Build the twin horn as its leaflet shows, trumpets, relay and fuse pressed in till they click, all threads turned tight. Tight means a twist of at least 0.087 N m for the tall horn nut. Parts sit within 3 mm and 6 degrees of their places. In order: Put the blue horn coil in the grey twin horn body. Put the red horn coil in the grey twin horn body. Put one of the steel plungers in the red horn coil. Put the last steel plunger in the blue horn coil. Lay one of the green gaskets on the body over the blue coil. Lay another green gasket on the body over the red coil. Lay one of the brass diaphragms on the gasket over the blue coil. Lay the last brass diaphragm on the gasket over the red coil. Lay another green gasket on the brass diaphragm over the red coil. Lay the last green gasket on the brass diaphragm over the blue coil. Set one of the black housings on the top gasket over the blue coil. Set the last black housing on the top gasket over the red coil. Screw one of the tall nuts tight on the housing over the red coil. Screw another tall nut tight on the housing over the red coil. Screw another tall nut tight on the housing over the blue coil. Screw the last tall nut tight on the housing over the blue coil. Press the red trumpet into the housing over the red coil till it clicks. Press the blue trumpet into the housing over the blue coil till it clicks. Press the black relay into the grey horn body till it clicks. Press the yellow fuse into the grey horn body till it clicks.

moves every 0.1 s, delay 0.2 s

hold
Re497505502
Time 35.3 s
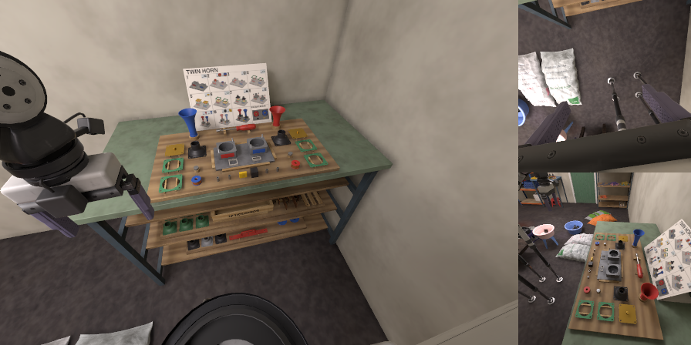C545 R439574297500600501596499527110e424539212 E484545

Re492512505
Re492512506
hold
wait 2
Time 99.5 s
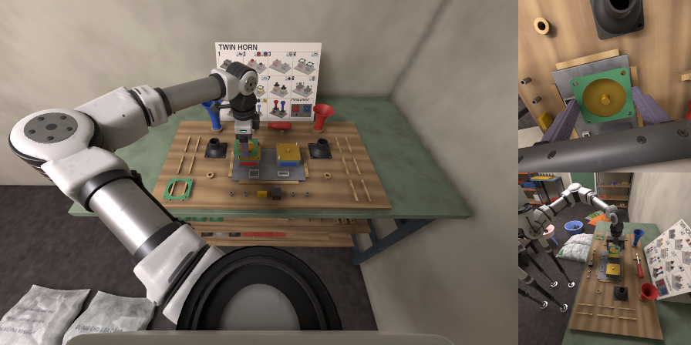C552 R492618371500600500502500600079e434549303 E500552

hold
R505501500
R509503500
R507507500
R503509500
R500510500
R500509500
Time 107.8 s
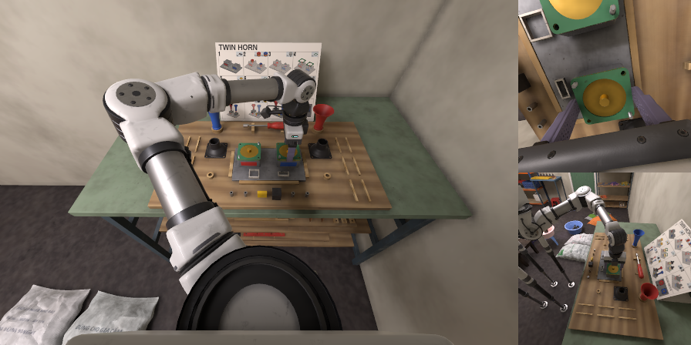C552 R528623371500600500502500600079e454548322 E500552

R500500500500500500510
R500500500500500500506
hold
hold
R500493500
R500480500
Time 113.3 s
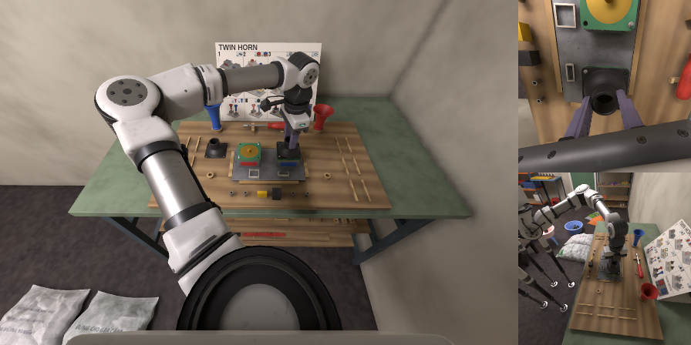C552 R528613371500600500475500597037e453547321 E500552

hold
R500500500500500500510
R500500500500500500509
hold
hold
R500493500
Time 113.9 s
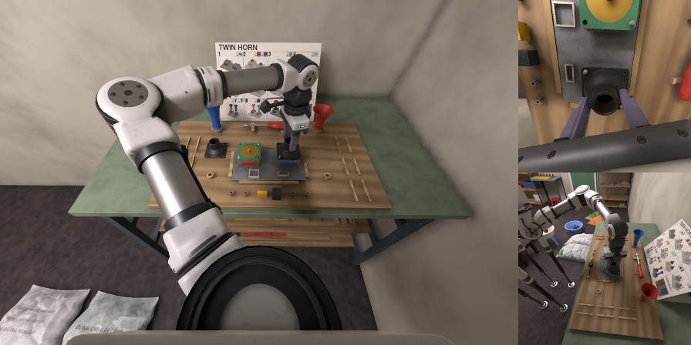C552 R528613371500600500475500597047e453547321 E500552

R500481500
R490476502
R473481505
R458491508500500500506
R452503509
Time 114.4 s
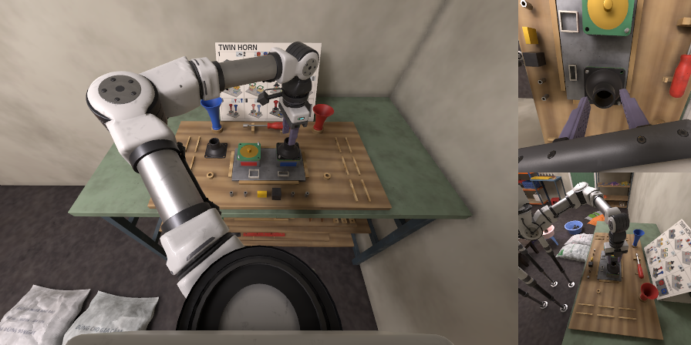C552 R523605372500600500475500597046e451544318 E500552

R450510510
R449513510
R449513510
R450512510
R450512510
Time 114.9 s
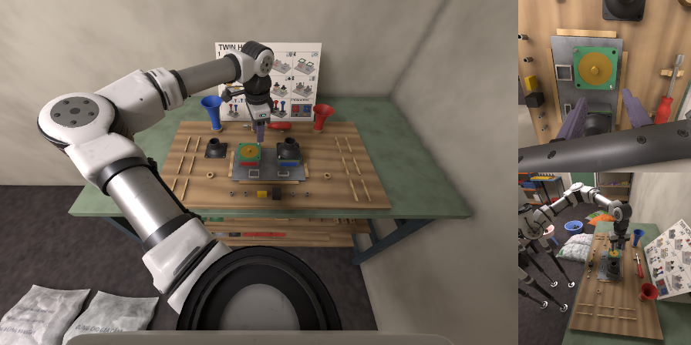C552 R496610377500600500475500597052e438548308 E500552

R449513511
R450513510
R453512509
R462511508
R473510506
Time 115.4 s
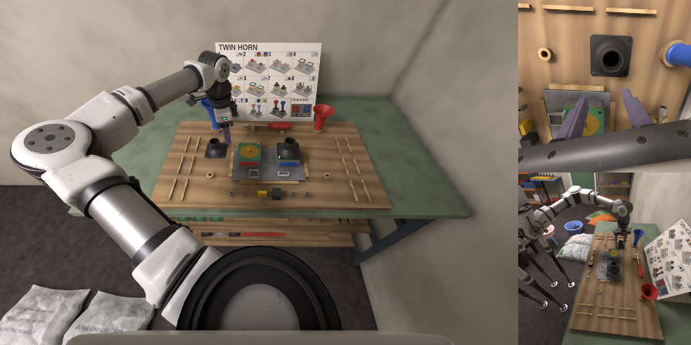C552 R472616382500600500475500597052e432552302 E500552

R485508503
hold
hold
hold
hold
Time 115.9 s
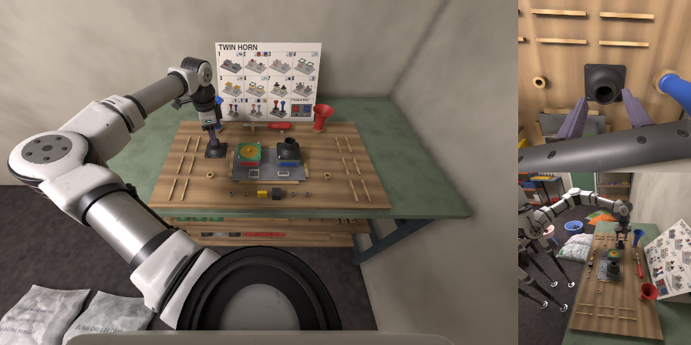C552 R462619384500600500475500597052e429556300 E500552

R500507500
R499513500
R499515500
R499514500500500500480
R500509500
R500504500
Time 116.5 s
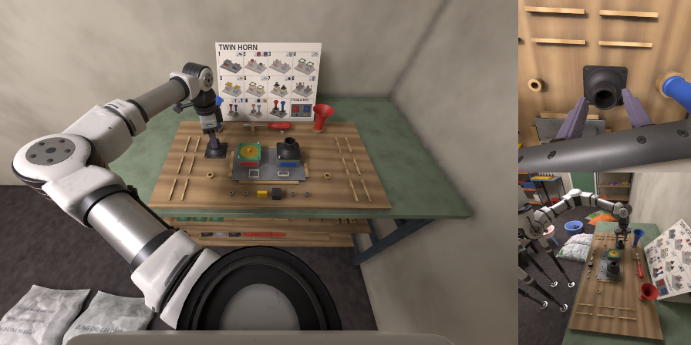C552 R461624384500600500475500597052e429558300 E500552

hold
hold
hold
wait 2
R500492500
R500483500
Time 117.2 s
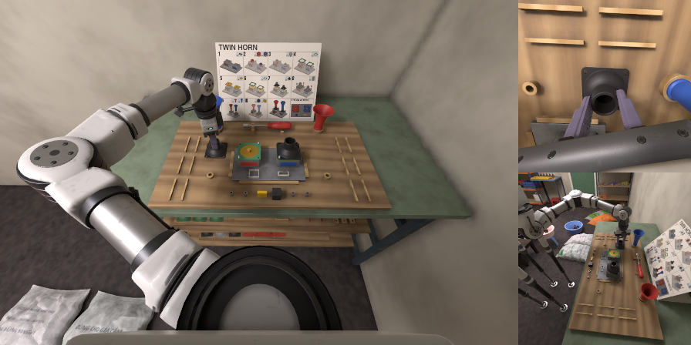C552 R461626384500600500475500597037e429559300 E500552

R503471499
R508463496
R520465491
R531473486
R540484483
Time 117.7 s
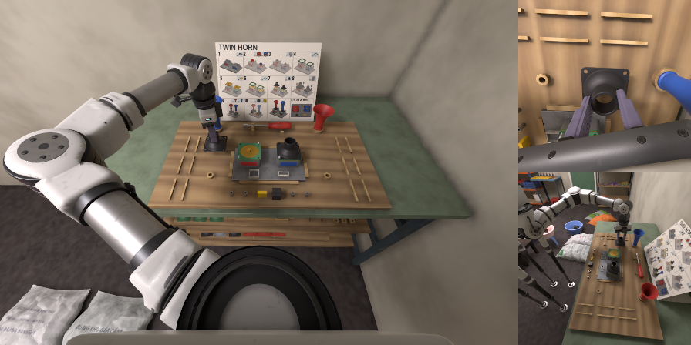C552 R464613383500600500475499597037e430551299 E500552

R543494482
R542500482
R538502483
R528503488
R518503492
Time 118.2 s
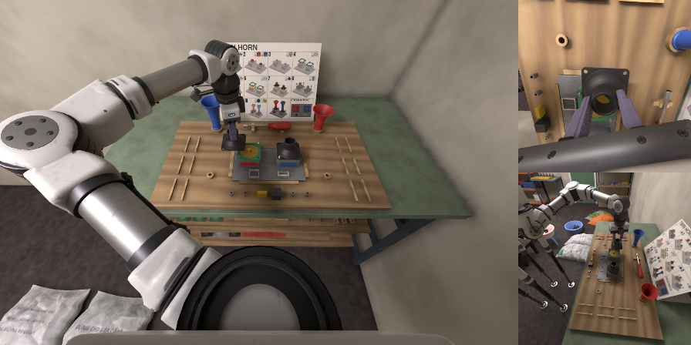C552 R483607375500600500475499597037e432547300 E500552

R509503496
hold
hold
hold
R503501501
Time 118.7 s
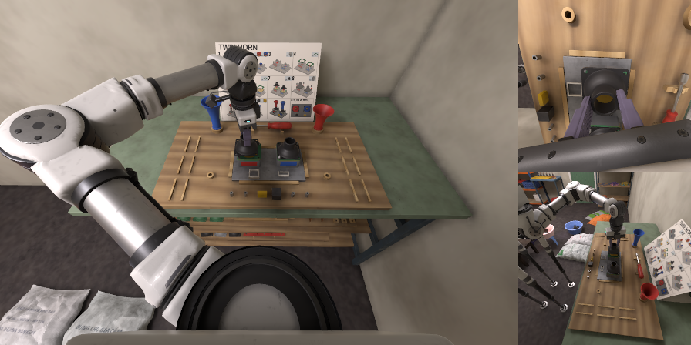C552 R492609371500600500475500597037e434546302 E500552

R507504502
R506507502
R502508501
R500508500
R500508500
R500505500
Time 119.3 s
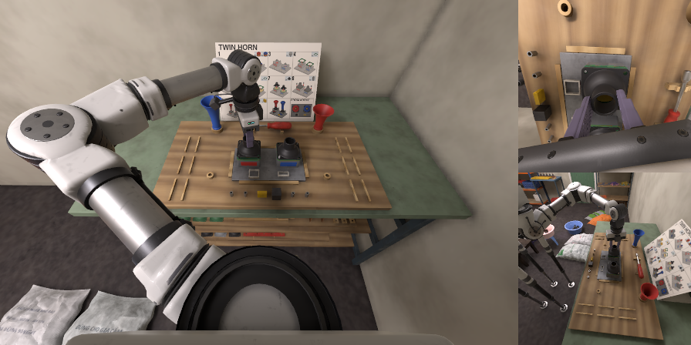C552 R494611371500600500475500597037e434547304 E500552

hold
hold
R500500500500500500510
R500500500500500500509
hold
hold
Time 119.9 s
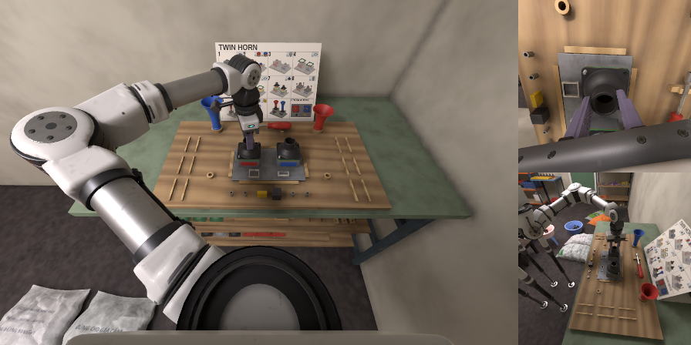C552 R494613371500600500475500597037e434549304 E500552

hold
hold
R500493500
R500481500
R500475492500493500500
R499479479500480500500
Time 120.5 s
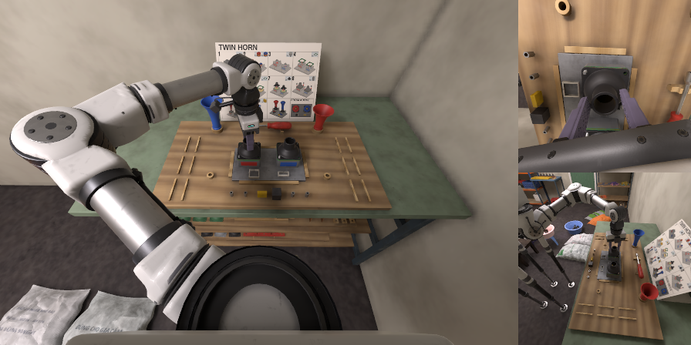C552 R494612371500600500475500597046e434548304 E500552

R498495468500468500476e488491477
R497515460499459500500e485500476
R497529457499455500500e481514477
R498533456500454500500e482514476
R498532457500455500500e486505475
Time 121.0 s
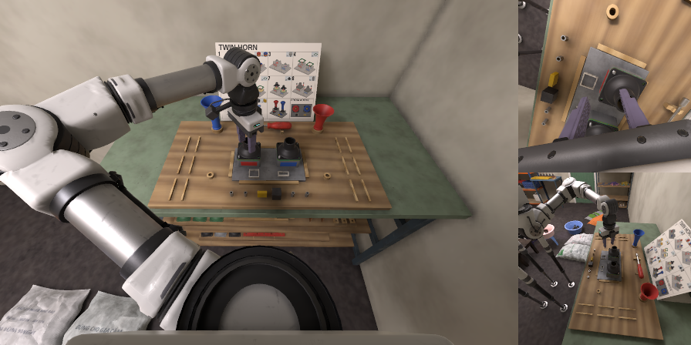C552 R493607359500600500437500578045e430543295 E500552

R498530458500457500500e490498476
R498526465500465500500
R499521477499476500500
R499514488499487500500
R500506495500495500500
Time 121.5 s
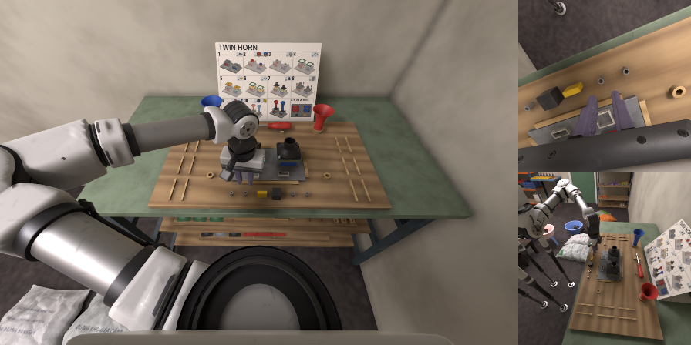C552 R492624337500600501401500511022e423546282 E500552

hold
hold
hold
R500504501500501500500
R500508500500502500500
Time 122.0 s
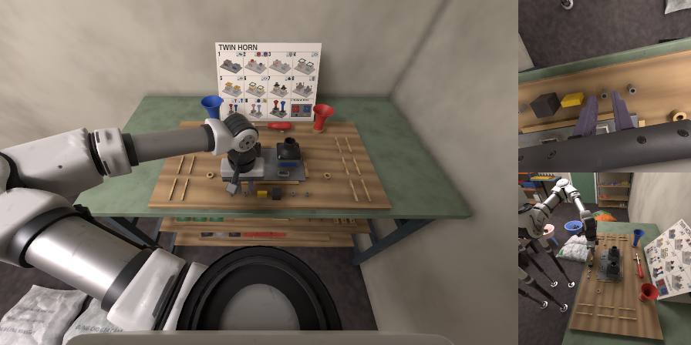C552 R492627333500600500400500499022e422546281 E500552

R500510500500502500500
R500509500500502500485
R500506500
hold
R500501500
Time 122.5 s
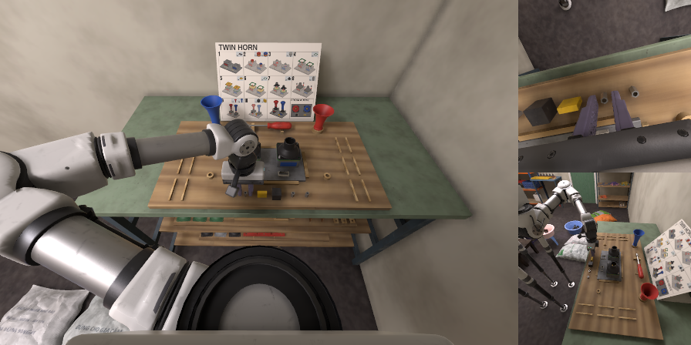C552 R492632333500600500400500502019e422548282 E500552

hold
hold
R500500500500500500497
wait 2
R500492500
R500482501500498500500
R498474508500487500500
R496472516500475500500e502496501
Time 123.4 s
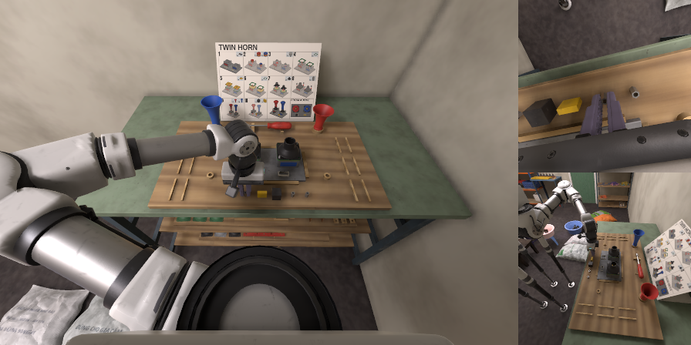C552 R492630333500600500400500502009e422548282 E500552

R495478523500465500500e501505507
R494485527500459500500e504500511
R494488528500457500500e508493513
R495488528500458500500e505503514
R494489528500458500500e505505514
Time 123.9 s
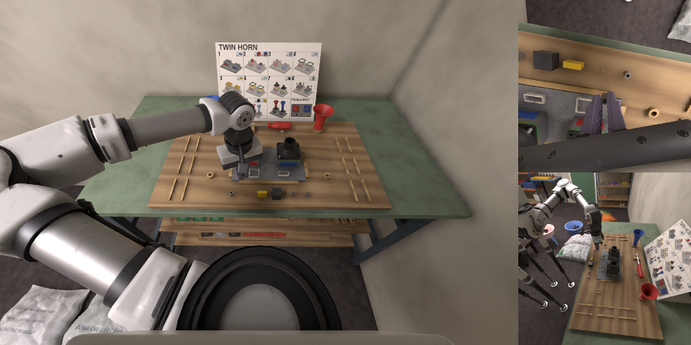C552 R490618343500600500411500455009e424545283 E500552

R494490528500458500500e507496512
R494489526500459500500e509492512
R495490524501463500500e505503512
R496495518501472500500e502509510
R497500512500482500500
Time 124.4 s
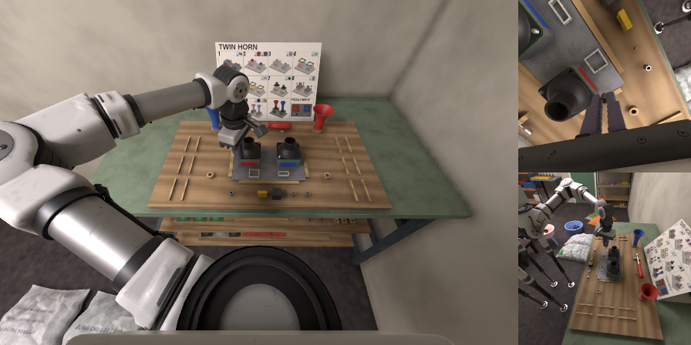C552 R486612359500600500475500403009e428545292 E500552

R499501506500491500500
hold
hold
hold
hold
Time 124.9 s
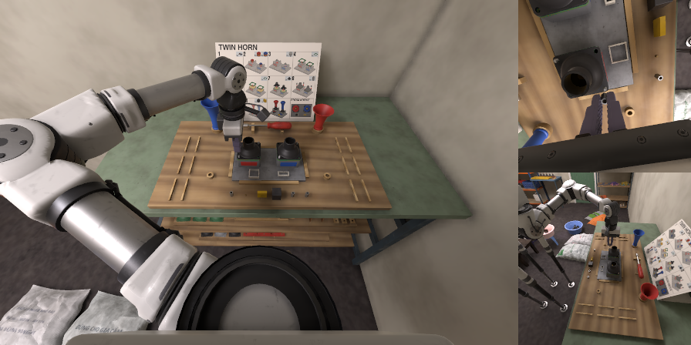C552 R486611363500600500499500400009e428546294 E500552

R501508500
R501515500
R501516500
R501511500
hold
R500502500
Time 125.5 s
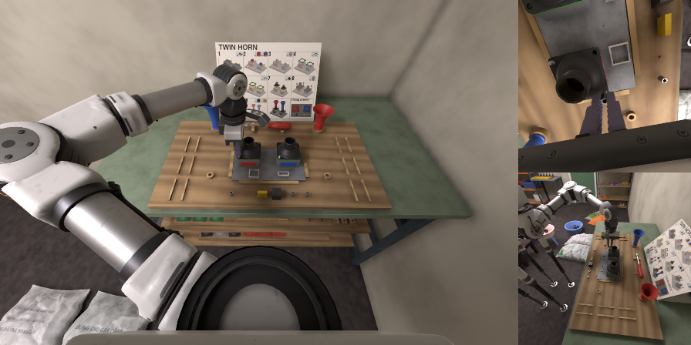C552 R486616363500600500498500400009e428548294 E500552

hold
hold
R500501500500524500500
R500501500500548500500
R500501500500557500500
R500501500500558500500
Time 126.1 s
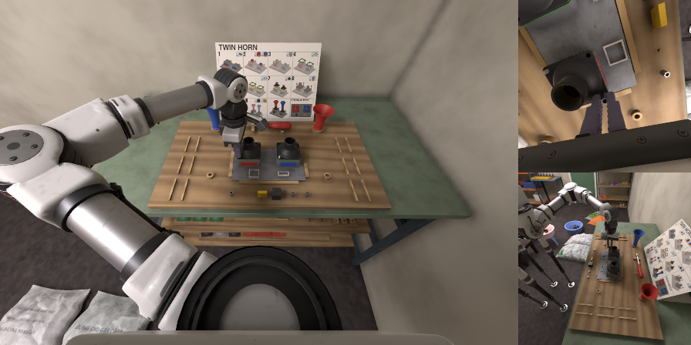C552 R486617363500600500475500403009e428549295 E500552

R500501501500559500500
R500501501500559500500
R499501501500558500500
R500501501500558500500
R500501501500559500500
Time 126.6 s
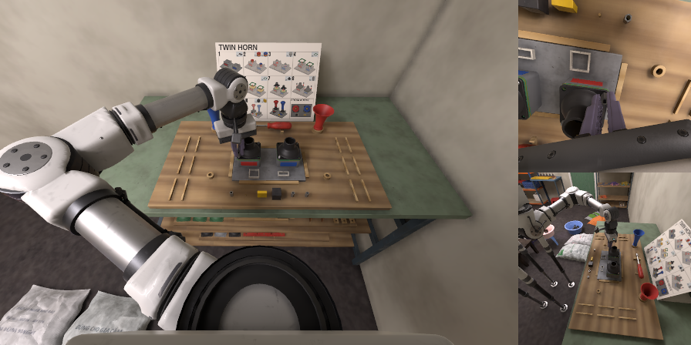C552 R486617363500600500403500475009e427555296 E500552

R500501501500559499500
R500501501500558499500
R500501501501558500500
R500501501501559500500
R500501501500559500500e498512500
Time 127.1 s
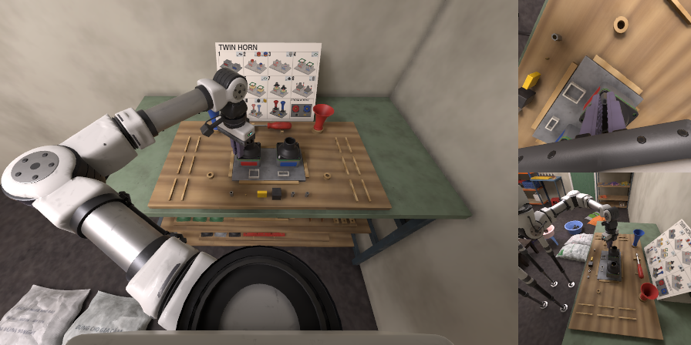C552 R486617363500600500431500573009e426560296 E500552

R500501501500558500500
R500501500500558500500
R500501500500558500500
R500501500500558500500
R500501500500558500500
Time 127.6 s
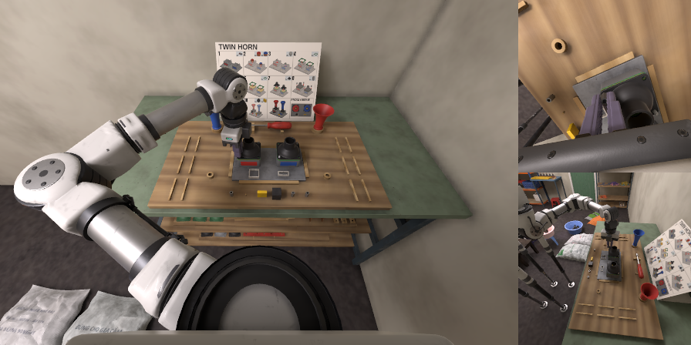C552 R486617363500600500532500595009e426564296 E500552

R500501500500558500500
R499501500500558500500
R499501500500558500500
R499501500500558501500
R499501500500554501507
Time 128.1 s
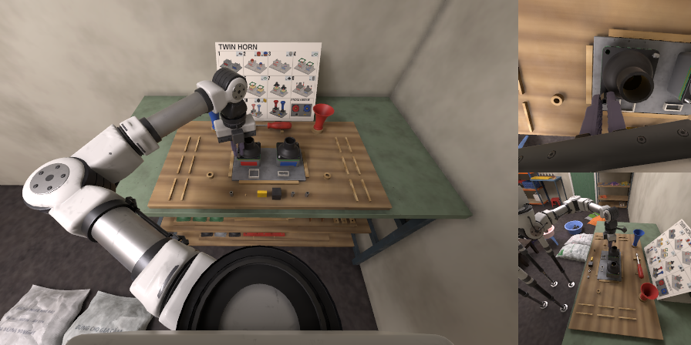C552 R486617363501600500599499517009e425567297 E500552

R499501500500534500500
R499501500500513500500
hold
R500499500500496500500
R500498500500475500500
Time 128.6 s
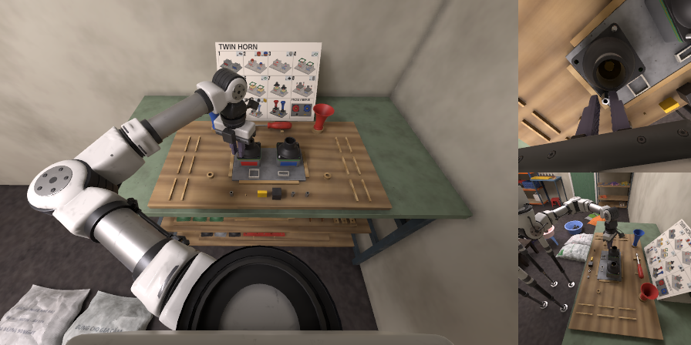C552 R486618363500600500589500455016e426569297 E500552

R500497500500453500500
R500498500500443500500e501496501
R500499500500442500500
R500500500500441500500
R500499500500441500500
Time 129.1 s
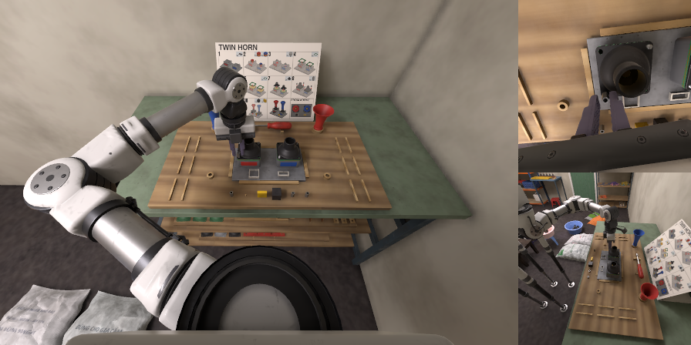C552 R486617363500600500595500532016e426567297 E500552

R500499500500441500500
R500500500500441500500
R500500500500441499500e500497499
R500500500500441499500
R500500500500441500500
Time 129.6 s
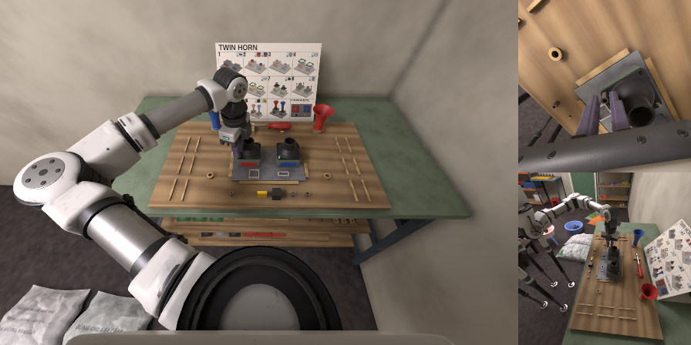C552 R486617363500600500526500597016e426564297 E500552

R500499500500442500500
R501499500500442500500
R500500500500441500500
R500500500500441500500e501492499
R500499500500441500500
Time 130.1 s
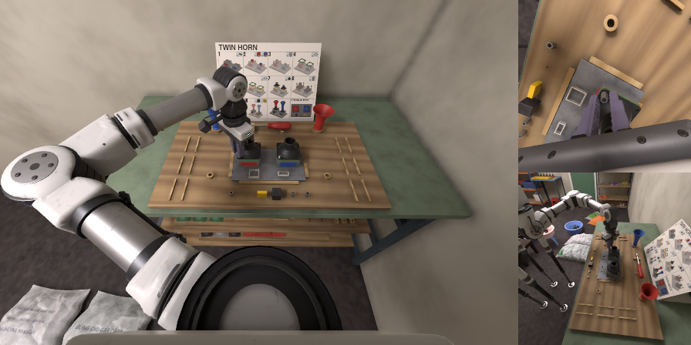C552 R486617363500600500420500559016e426559296 E500552

R500500500500441500500
R500500500500441500500
R501500499500441500500e501493499
R501499500500442500500
R500500500500442500500
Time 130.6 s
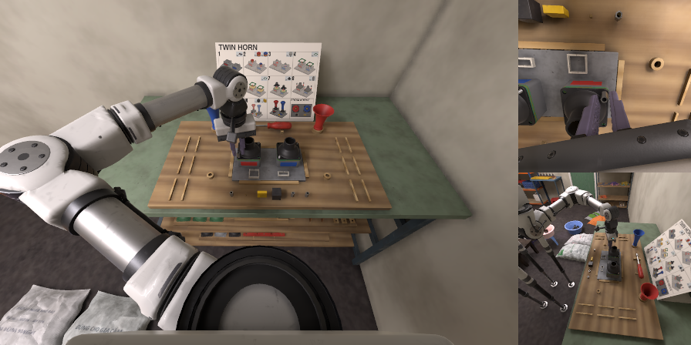C552 R486616363500600500406500466016e427554295 E500552

R500500500500441500500
R500500500500441500500
R500501500500445500491
R500502500500465500500
hold
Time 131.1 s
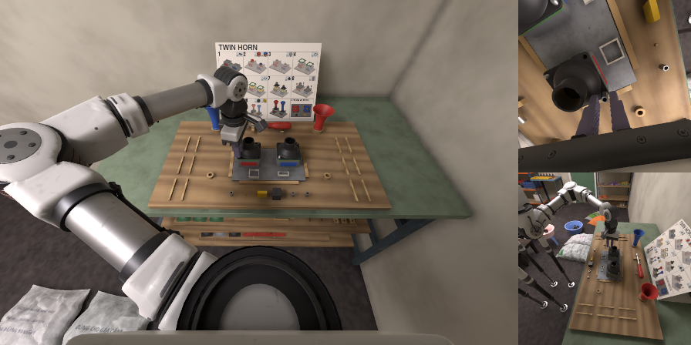C552 R486616363500600500486500401016e428548295 E500552

hold
R500501500500500500500
hold
R500501500500500500497
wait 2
R500501500500524500500
R500501500500549500500
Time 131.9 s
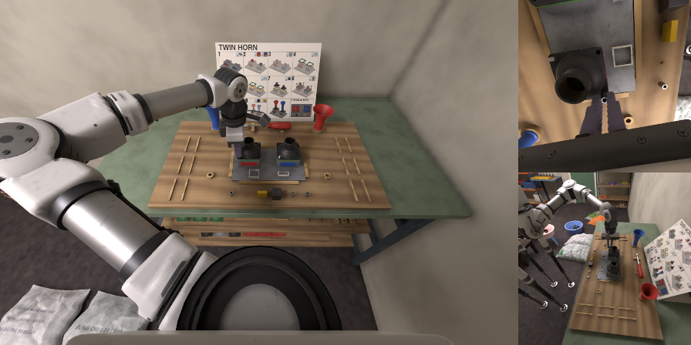C552 R486617363500600500507500400009e429546294 E500552

R500501500500559500500
R500501500500559500500e496517502
R500501500500559500500
R500501500500559500500
R500501501500560500500
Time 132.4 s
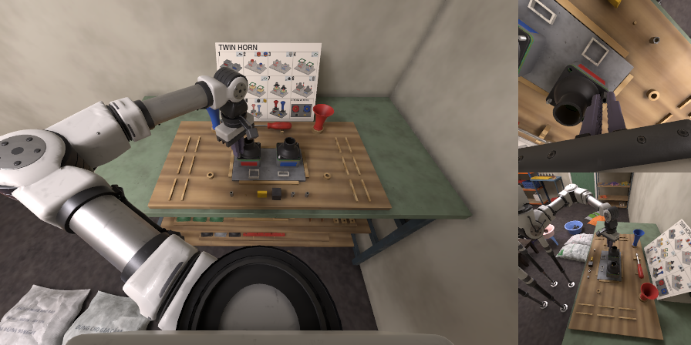C552 R486617363500600500420500440009e427553295 E500552

R500500501500560500500
R500500501500559500500
R500500501500559500500
R500500501500559500500
R500500501500559500500
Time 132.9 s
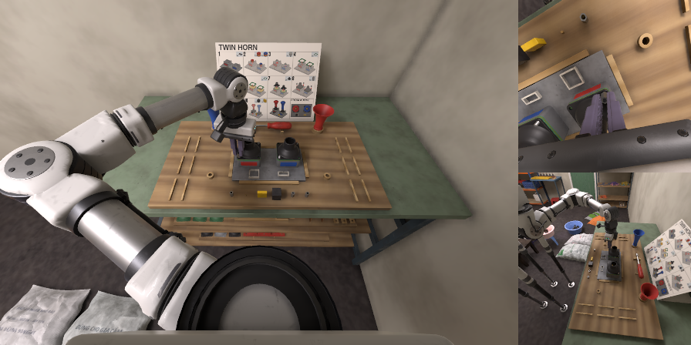C552 R486617363500600500406500533009e426557296 E500552

R500500501500558499500
R500500500500558499500
R500500500500559500500
R500500500500559500500
R500500500500559500500
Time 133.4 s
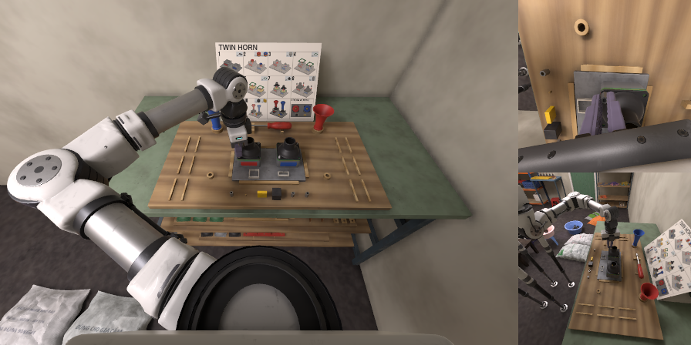C552 R486617363500600500497500600009e426562296 E500552

R500500500500559500500
R500500500500559500500
R500500500500558500500
R499500500500558500500
R499500500500559500500
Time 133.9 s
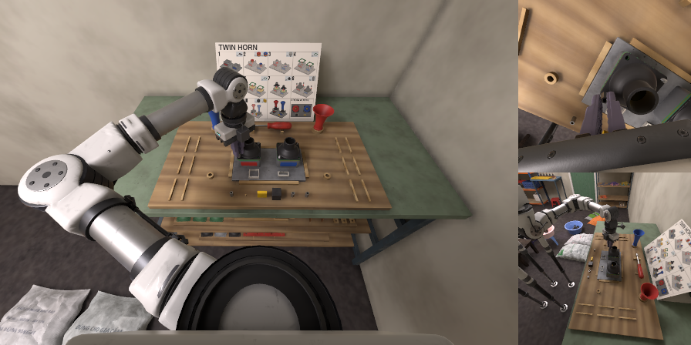C552 R486617363500600500581500558009e426565297 E500552

R499500500500559500500
R499500500500555500507
R499500500500534500500
R499500500500512500500
R499500500500502500500
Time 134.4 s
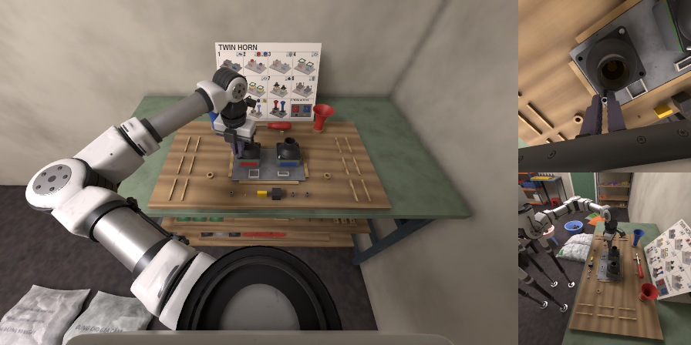C552 R486617363500600500592500460009e426568297 E500552

R500500500500496500500
R500499500500476500500e500500500
R500498500500454500500
R500498500500443500500
R500499500500441500500
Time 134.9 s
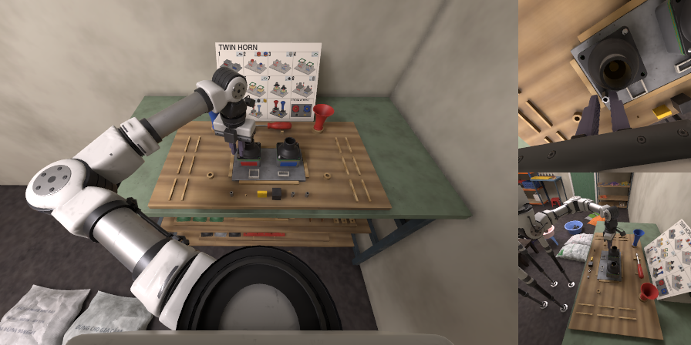C552 R486617363500600500598500479016e426568297 E500552

R501500500500441500500
R500500500500441500500e501497501
R500500500500441500500
R500500500500441499500
R500500500500441499500
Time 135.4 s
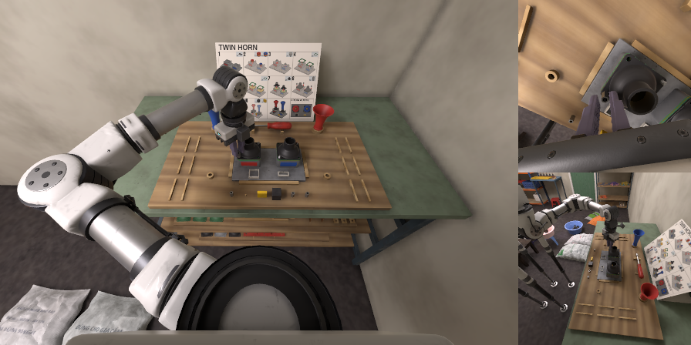C552 R486617363500600500564500577016e426565297 E500552

R500500500500441500500
R500500500500442500500
R501500500500442500500
R500500500500441500500
R500500500500441500500e501493499
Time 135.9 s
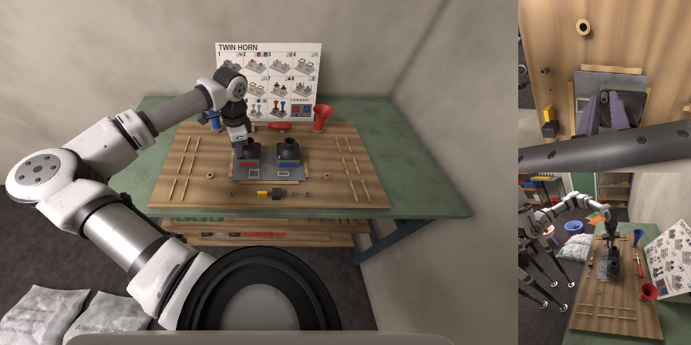C552 R486617363500600500452500588016e426560296 E500552

R500500500500441500500
R500500500500441500500
R500499500500441500500
R500500500500441500500
R500500500500442500500e500493498
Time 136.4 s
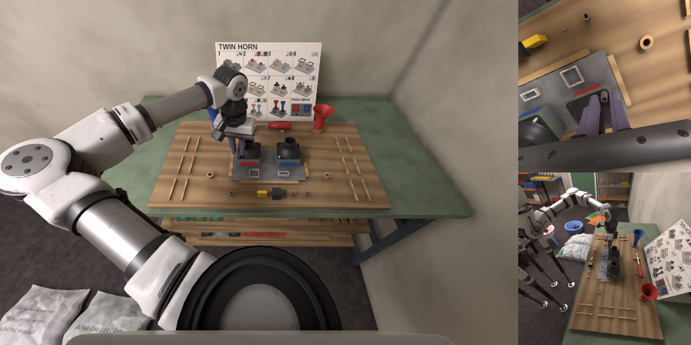C552 R486616363500600500400500508016e427556296 E500552

R501500500501442500500
R501500500500441500500
R500500500500441500500
R500501500500441500500
R500502500500445500491
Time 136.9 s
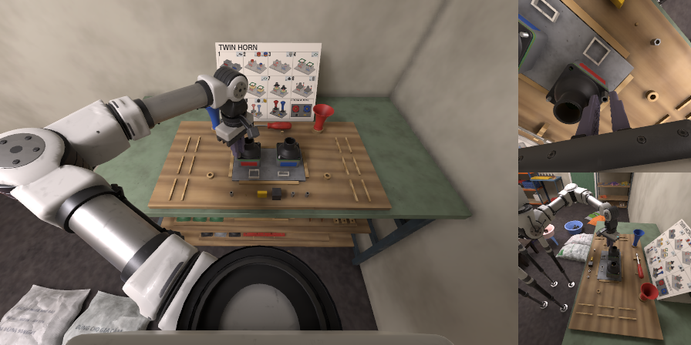C552 R486616363500600500447500415016e428551295 E500552

R500502500500465500500
hold
hold
hold
R500500500500500500500
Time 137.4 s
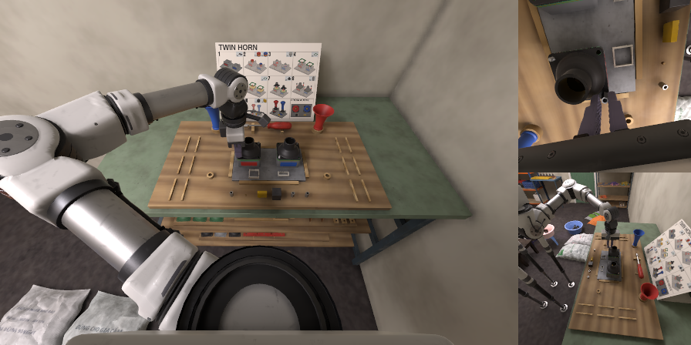C552 R486617363500600500507500400010e429545294 E500552

hold
R500500500500500500497
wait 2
R500500500500524500500
R500500500500549500500
R500500500500558500500e495517501
R500500500500558500500
R500500500500559500500
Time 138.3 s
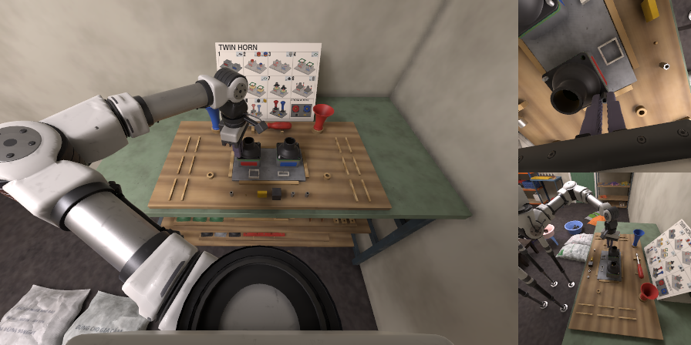C552 R486617363500600500463500407009e428547295 E500552

R500500501500559500500
R500500501500559500500
R500500501500559500500
R500500501500559499500
R500500501500559499500
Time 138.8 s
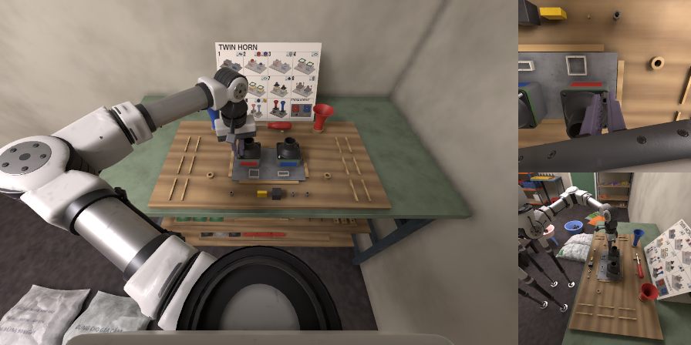C552 R486617363500600500400500490009e427554296 E500552

R500500501500558500500
R500500501501558500500
R500500501501559500500
R500500501500559500500
R500500500500559500500
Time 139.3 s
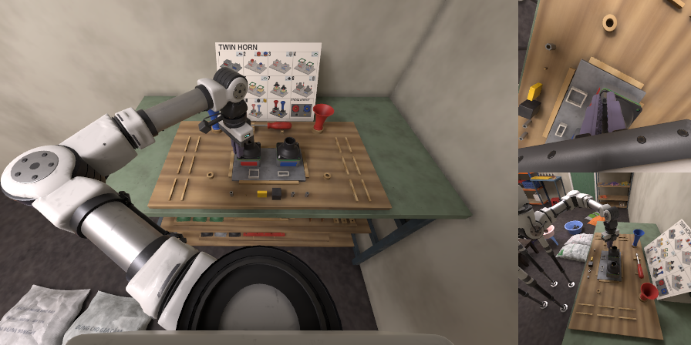C552 R486617363500600500455500589009e426560296 E500552

R500500500500559500500
R500500500500559500500
R500500500500559500500
R500500500500559500500
R500500500500559500500
